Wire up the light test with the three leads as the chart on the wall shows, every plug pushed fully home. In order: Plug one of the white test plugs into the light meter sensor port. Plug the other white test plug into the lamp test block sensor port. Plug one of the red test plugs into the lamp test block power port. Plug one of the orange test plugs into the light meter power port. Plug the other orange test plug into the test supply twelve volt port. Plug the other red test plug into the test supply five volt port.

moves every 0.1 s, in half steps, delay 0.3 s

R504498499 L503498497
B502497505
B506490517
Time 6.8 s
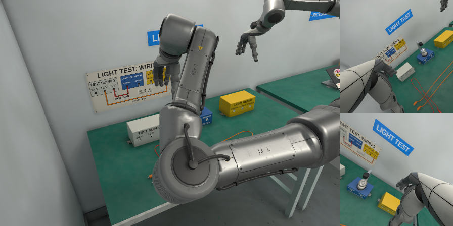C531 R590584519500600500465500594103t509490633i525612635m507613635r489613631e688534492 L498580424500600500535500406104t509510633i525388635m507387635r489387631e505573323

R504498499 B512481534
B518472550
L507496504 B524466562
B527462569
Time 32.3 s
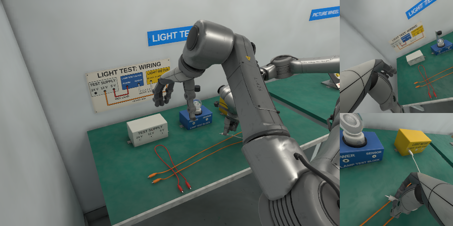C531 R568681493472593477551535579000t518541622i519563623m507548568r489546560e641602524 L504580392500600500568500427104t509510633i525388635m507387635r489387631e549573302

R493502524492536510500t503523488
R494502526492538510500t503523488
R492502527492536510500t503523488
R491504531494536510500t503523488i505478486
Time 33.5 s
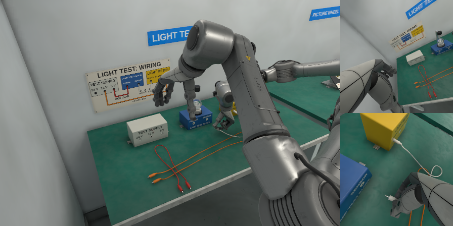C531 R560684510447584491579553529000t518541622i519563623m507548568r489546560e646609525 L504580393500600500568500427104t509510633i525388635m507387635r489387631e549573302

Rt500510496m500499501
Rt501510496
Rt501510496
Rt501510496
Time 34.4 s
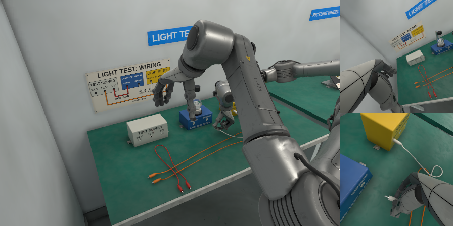C531 R561684510447584491579553530000t518541622i520563623m507548568r489547560e646609525 L504580392500600500568500427104t509510633i525388635m507387635r489387631e549573302

R519498494506500488500
R534500488511500477500
R540500485514500470500t501511495i501489494
R541502484515500466500t502514494i502487493
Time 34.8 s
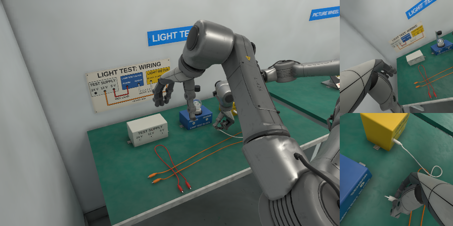C531 R561684510448585491580552530000t518541622i520563623m507548568r489547560e646609525 L504580392500600500568500427104t509510633i525388635m507387635r489387631e549573302

R538504487516500463500t502516492i503484491
R536508494518498463500t502519491i504482490
R520516508518498463500t502521490i503480488
R503524522517500465500t503523488i504478486
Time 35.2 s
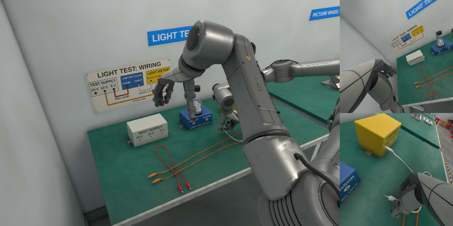C531 R570685507467594500589531534000t518541622i519563623m507548568r489547560e641607522 L504580392500600500568500427104t509510633i525388635m507387635r489387631e549573302

R494526526513500474500t503523488
R491522523507500486500t503523488
R497512515t503523488
Rt503523488
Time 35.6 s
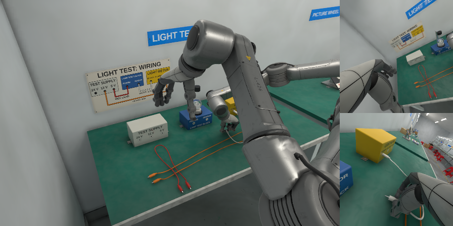C531 R573689509489599509593507537000t518541622i519563623m507548568r489547560e631607511 L504580392500600500568500427104t509510633i525388635m507387635r489387631e549573302

R503502503502498501500t503523488
Rt503523488
R502498500500500500500t503523489
Rt503523489
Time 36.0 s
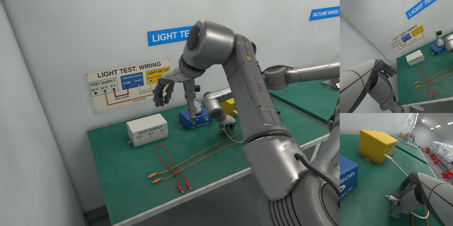C531 R572692512495599512593500537000t518541622i520562623m507548568r489547560e627608506 L504580392500600500568500427104t509510633i525388635m507387635r489387631e549573302

Rt503523488
R504500501t503523488
R504498499t503523488
Rt503523488
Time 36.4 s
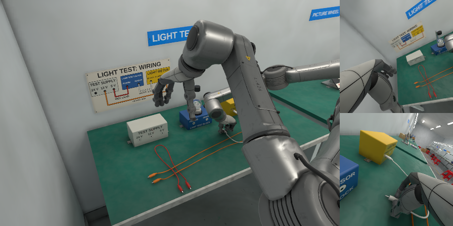C531 R572692512495599513593499537000t518541622i520563623m507548568r489547560e627608505 L504580392500600500568500427104t509510633i525388635m507387635r489387631e549573302

R502498500t503523488
Rt503523488
Rt503522489i504479487
Rt501511496i501489495
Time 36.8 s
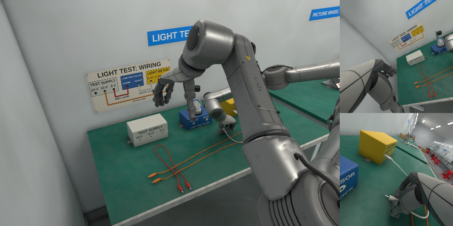C531 R572691512495599513593500537000t518541622i520563623m507548568r489547560e627608506 L504580392500600500568500427104t509510633i525388635m507387635r489387631e549573302

Rt500501500i501500500
Rt500499500i501501500
hold
Rt500499500i500501500
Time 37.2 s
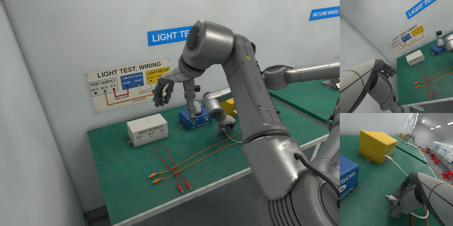C531 R572691512495599513593500537000t518541622i519562623m507548568r489547560e627608505 L504580392500600500568500427104t509510633i525388635m507387635r489387631e549573302

Rt500498500i500502500
Rt499494499i499506500m500500501r500499501
Rt499493499m500499506r500498505
Rt499495500i499503500r500499505
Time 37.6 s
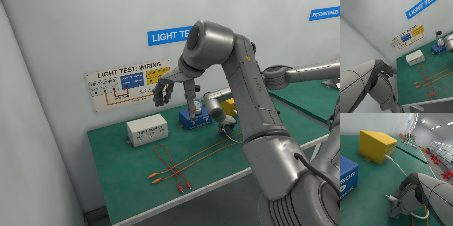C531 R572691512495599513593500537000t518540622i520564623m507548568r489547560e627608505 L504580392500600500568500427104t509510633i525388635m507387635r489387631e549573302

Ri499500501m500500507r500499506
Rm500500506r500499505
Ri500499500m500500505r500498505
hold
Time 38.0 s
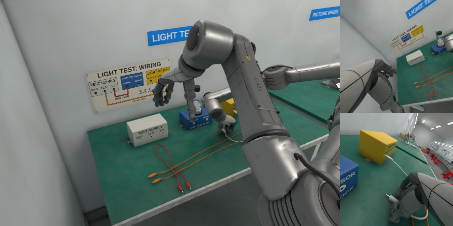C531 R572692512495599513593500537009t517533622i519569623m507547573r489546565e627608505 L504580392500600500568500427104t509510633i525388635m507387635r489387631e549573302

Rm500500502
Rr500500501
hold
hold
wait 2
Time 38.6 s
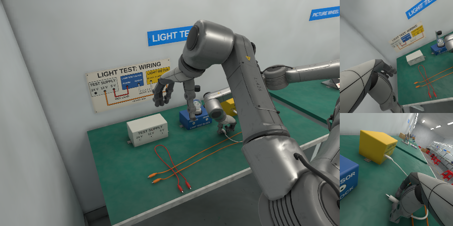C531 R572691512495599513593500537009t517533622i518568624m507547580r489544571e627608505 L504580392500600500568500427104t509510633i525388635m507387635r489387631e549573302

hold
R504506501500514502500
R504512501500526502500
R504510499500522500500
R504506499
Ri499501501
Rt500503500i500498500m500500499r500500499
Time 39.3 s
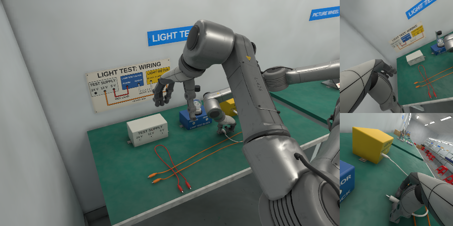C531 R572693512496599513597500526008t517533622i519568623m507547580r489544571e626609504 L504580392500600500568500427104t509510633i525388635m507387635r489387631e549573302

Rt500507499i500494498m500500497r500500497
Rt501515496i502487495m500500496
Rt502522492i504480490r500500497
Rt502520492i504482490m500500497r500500497
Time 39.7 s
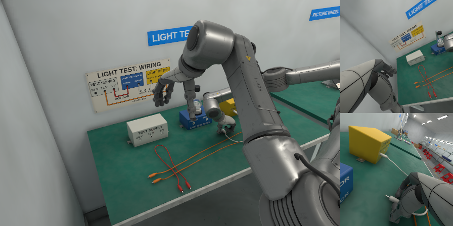C531 R572693512497599513597500524007t517533621i519567623m507547579r489544571e625609503 L504580392500600500568500427104t509510633i525388635m507387635r489387631e549573302

Rt502520492i504482490m500500497r500500497
Rt502520492m500500497r500500497
Rt502520493m500500497r500501497
Rt502520492m500500497r500501497
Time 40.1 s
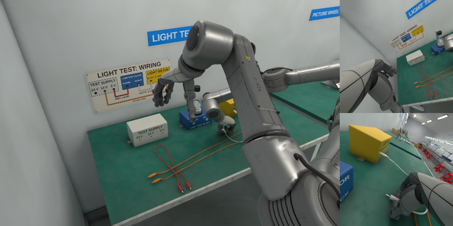C531 R572693512497599513597500524000t518539620i519561621m507547575r489544566e625609503 L504580392500600500568500427104t509510633i525388635m507387635r489387631e549573302

Rt502520492m500500497r500501497
Rt502520492m500501497r500501498
Rt502520492
Rt502520492r500502499
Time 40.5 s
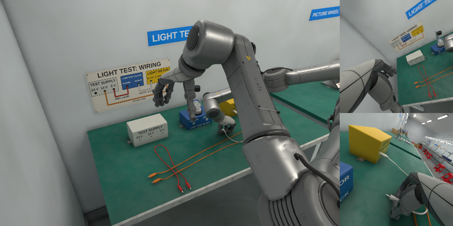C531 R572693512497599513597500524000t518540620i519561621m507547571r489545563e625609503 L504580392500600500568500427104t509510633i525388635m507387635r489387631e549573302

R504498501t502520492m500501499
R504480501t502520492
R504462501t502520492
R502466500500500502500t501515494i503486493
R504484499t500509497i502491496m500500499r500500499
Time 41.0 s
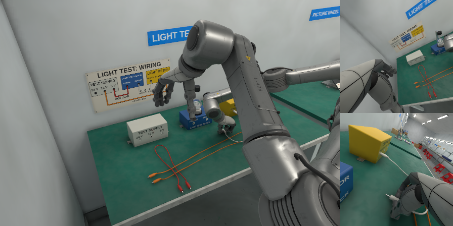C531 R572693512497599513597500524000t518540620i519561621m507549568r489547560e625609503 L504580392500600500568500427104t509510633i525388635m507387635r489387631e549573302

Rt500507498i501493497
Rt500507498i499493497
Rt500507498
R502496500499498502500t501509497i501491496m500500501
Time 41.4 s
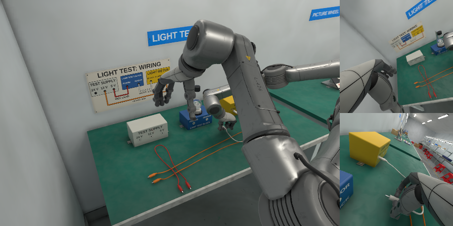C531 R572688512496599514597500525000t518540621i522562622m507549567r489547560e627607506 L504580392500600500568500427104t509510633i525388635m507387635r489387631e549573302

R500484500495496513500
R500470502490494527500
R499470502487494534500t501511496i502490495r500500501
R496480499485492534500t501513495i502488494
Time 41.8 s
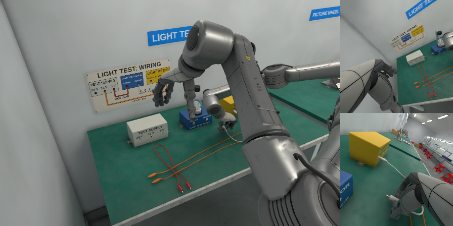C531 R572688512496599513597501525000t518539621i519562622m507549567r489547559e627606506 L504580392500600500568500427104t509510633i525388635m507387635r489387631e549573302

R489488496485492534500t501515494i502485493
R485494497484492537500t502518493i503483491
R483500498484492537500t501517493i503484492
R481504496485492534500t501518493i503484491
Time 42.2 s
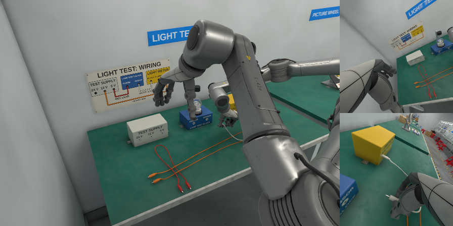C531 R570683512475597505593523529000t518539621i520562622m507549568r489547560e637604519 L505580393500600500568500427104t509510633i525388635m507387635r489387631e549573302

R474506496489494523500t502520491i503481489
R470508495494496512500t502522490i501479487
R480506492t502519491i501481488
Rt502517493i503483491
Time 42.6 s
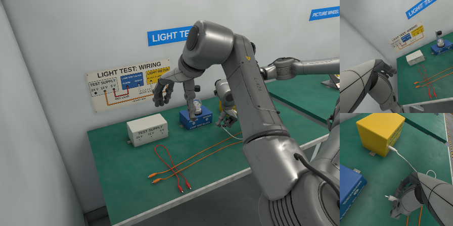C531 R565683511452587494582548530000t518540621i523561623m507549568r489547560e646606527 L504580392500600500568500427104t509510633i525388635m507387635r489387631e549573302

R502498500t501512496i502489495m500500499r500500499
Rt501509497i502492496
Rt501509497
Rt501509496
